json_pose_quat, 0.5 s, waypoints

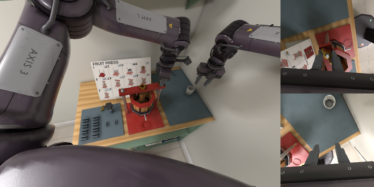R 589 -253 269, 0 0 -100, -8 -100 0, 40. L 524 -28 299, 0 0 -100, -100 -3 0, 20. Base. Head 11 54. Camera 129 12 730, 57 11 -82, 19 -98 0
{"right": {"position": [0.589, -0.253, 0.269], "rotation": [0.002, -0.999, 0.041, -0.001], "gripper": 0.040}, "left": {"position": [0.524, -0.028, 0.299], "rotation": [0.002, -0.719, 0.695, 0.002], "gripper": 0.020}, "base": [0.000, 0.000, 0.000], "head": [0.196, 0.950]}

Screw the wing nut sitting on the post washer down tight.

{"right": {"position": [0.589, -0.252, 0.269], "rotation": [0.001, -0.999, 0.041, 0.000]}, "left": {"position": [0.524, -0.027, 0.299], "rotation": [0.002, -0.258, 0.966, 0.001], "gripper": 0.009}}
